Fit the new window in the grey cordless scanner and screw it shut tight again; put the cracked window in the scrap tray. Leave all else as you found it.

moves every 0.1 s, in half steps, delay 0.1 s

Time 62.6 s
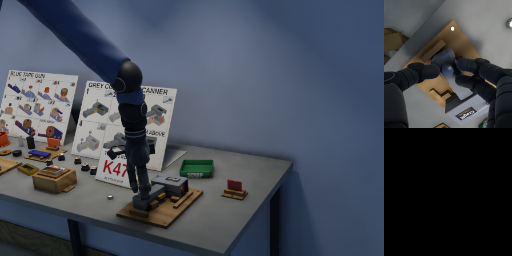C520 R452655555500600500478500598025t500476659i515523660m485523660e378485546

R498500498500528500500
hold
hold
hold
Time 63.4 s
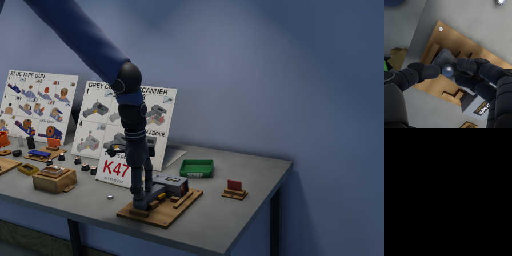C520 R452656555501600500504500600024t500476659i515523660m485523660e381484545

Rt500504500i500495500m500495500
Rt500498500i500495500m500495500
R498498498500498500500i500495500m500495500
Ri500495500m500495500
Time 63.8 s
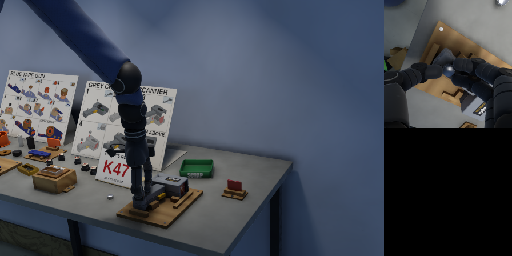C520 R452656555501600500503500600014t500480659i515517660m485517660e381484545

Ri500495500m500495500
Ri500495500m500495500
R498496496502496500500i500495500m500495500
R498496496502486500500t500503500i500500499m500499500
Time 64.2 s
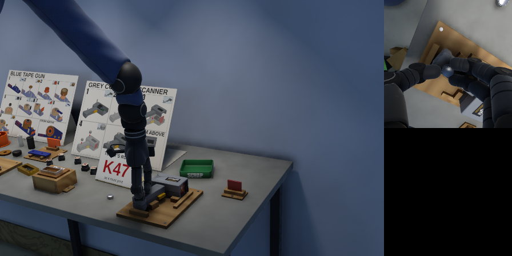C520 R452656555501600500502500600011t500477659i515511660m485511660e381484545

R500496498500470500500t500505498i500500499m500499498
R500496498500442500500t500506497i500499498m500498497
R498498498500416500500t500506497i500497498m500497497
R498498498500406500500i500496498
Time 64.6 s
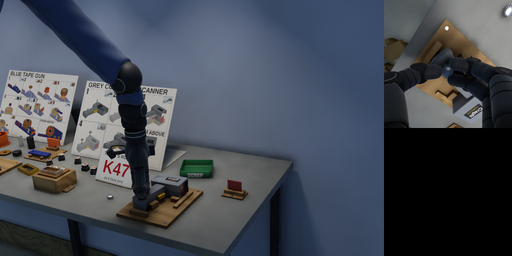C520 R452656555500600500478500598008t500480658i515511660m485510660e379485546

R498496498500402500500t500505498i500495498m500495498e481530519
R500496498500402500500
R500496496500402500500t500505498e485532519
R498496498500402500500e485528517
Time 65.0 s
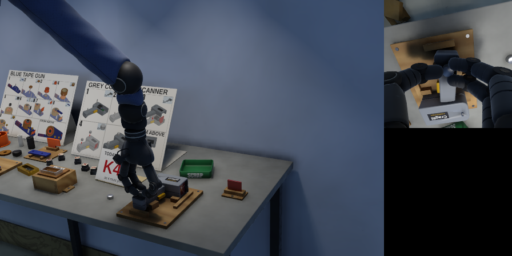C520 R452656555500600500420500560006t500481658i515510659m485509659e374491550

R498498498500402498500
R500498498500402498500
R500496498500402500500e487530517
R500496498500402500500
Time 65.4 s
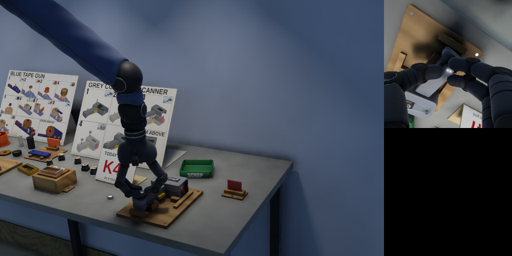C520 R451656555501600500400501492006t500481658i515510659m485509660e368497553

R500498498500402500500e491528515
R500498496500402500500
R500498498500402500500
R498498498500402500500e487532515
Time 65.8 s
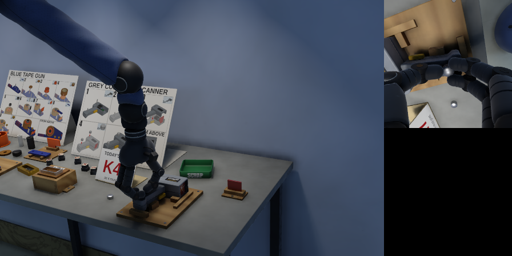C520 R452656554500600500430500428006t500481658i515510659m485509660e365502555

R498498498500402500500
R498498498500402500500
R500498498500402500500e489532515
R500498498500402500500
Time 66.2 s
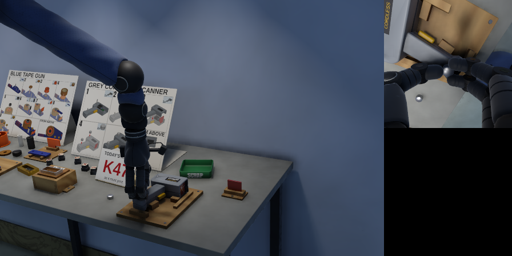C520 R451656555500600500495500400006t500481658i515510659m485509660e361508558

R500498498502402500500e493528512
R500498498502402500500
R498498498500402500500i500495498m500496499e493530510
R500498498500402500500
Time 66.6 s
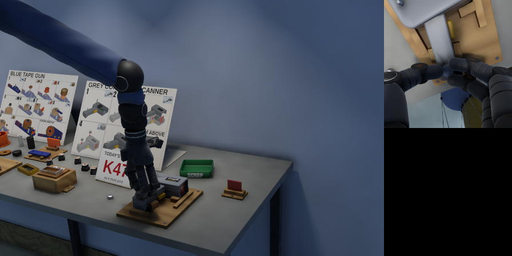C520 R451656555500600500563500422006t500481658i515510659m485509659e358513560

R500498498500402500500
R500498498500402500500e495530510
R498498498500400500500
R498498498500402500500e497526508
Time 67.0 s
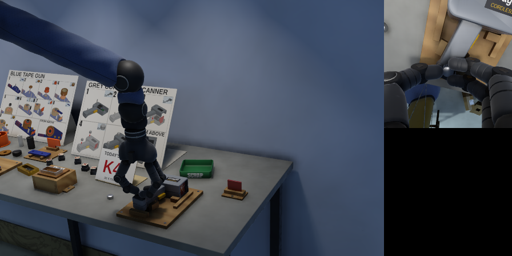C520 R452656555500600500599500483006t500481658i515509659m485509660e355519561

R498498498500402500500
R500498498500402500500
R500498496500402500500e499526508
R498498498500414500500
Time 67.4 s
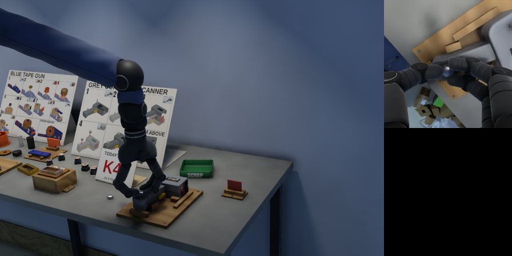C520 R452656555501600500585499553006t500481658i515509660m485509660e352524563

R500498496500448500500
hold
hold
R498496498m500497499
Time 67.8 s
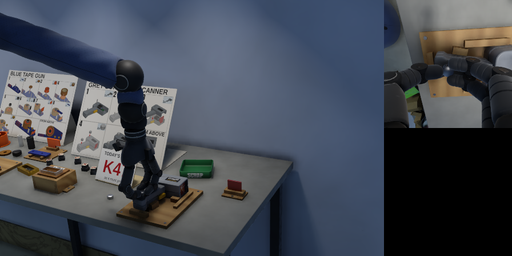C520 R452656555501600500557499582006t500481658i515509660m485509660e351527563

R498496498500504500500t500502499i500498499m500499499
R498494498500510500500t500499500i500501500m500501500
R498494498500520500500t500498500i500502500m500502500
R498494498500550500500t500497500i500503500m500503500
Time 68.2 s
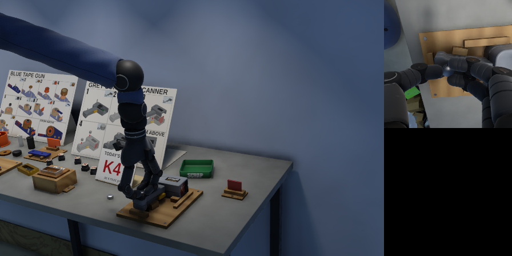C520 R452655555501600500560500580007t500480658i515510660m485510660e351526563

R500492498502582500500t500496500i500504500m500504500e516480497
R500494498502598500500t500492500i500513500m500513499e518474495
R498496496502602500500t500496500i500511500m500511499
R496498498500600500500t500499500m500508500e514480495
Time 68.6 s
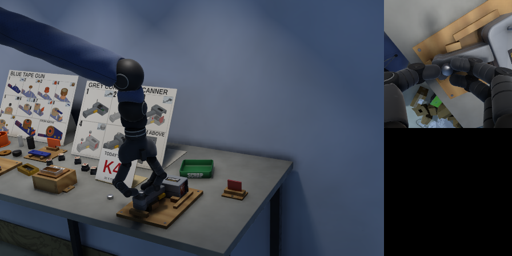C520 R452655555501600500592499540017t500476659i515515660m485515660e353522562

R498496498500600500500t500502500
R498496498502600500500t500502500
R498496498502602500500e514480495
R500496498500602498500
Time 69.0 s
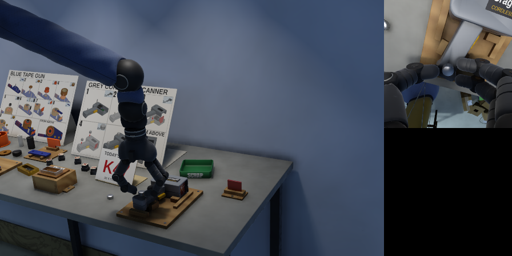C520 R451655555500600500595500468026t500475658i515523660m485523660e355517561

R500496498500600500500e516480495
R498496498500600500500e520476493
R498496498502600500500
R498498498502600498500e514480493
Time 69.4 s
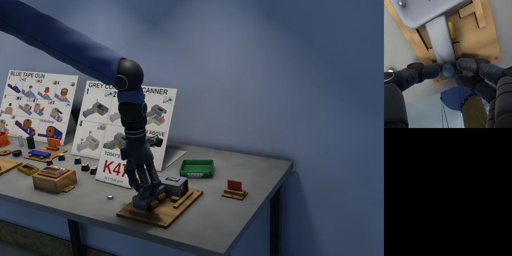C520 R452655555501600500548500412025t500475658i515523660m485523660e358511559

R498496498500600500500
R498496498500600500500
R498496498500602500500e521478491
R498498496500600500500
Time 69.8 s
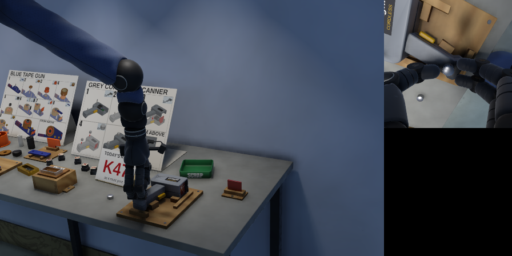C520 R452655555501600500476500403025t500475658i515523660m485523660e361506557

R500496496500600500500e524478492
R498496498500600498500
R498496498502600498500e521478491
R496498498502600500500
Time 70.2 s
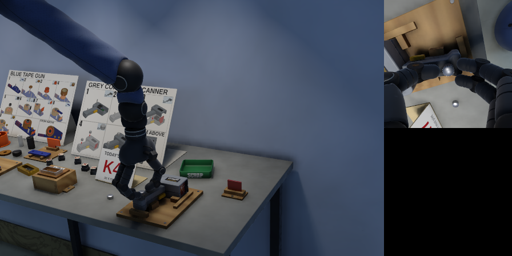C520 R452655555501600500417500444025t500475658i515523660m485523660e364500555

R498498498500596500500
R500500498500576500500e524488494
R498500500500552500500
R498498498500526500500
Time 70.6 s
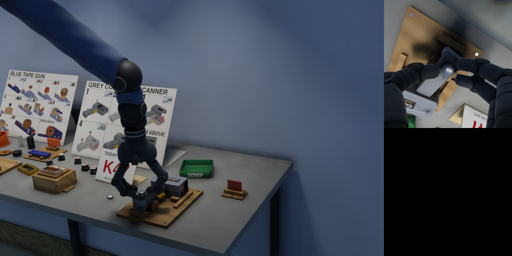C520 R451655555501600500400501508025t500475658i515523660m485523660e369495552

R498498498
hold
hold
Rt500505500i500495500m500495500
R498498496500502500500
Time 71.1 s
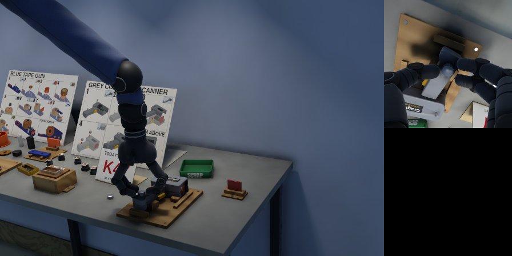C520 R452656555501600499402501520025t500475658i515523660m485523660e369495552

Rm500495500
R498498496502500500500t500503500i500495500m500495500
R500496498502498500500t500498500i500495500m500495500
R500496498i500495500m500495500
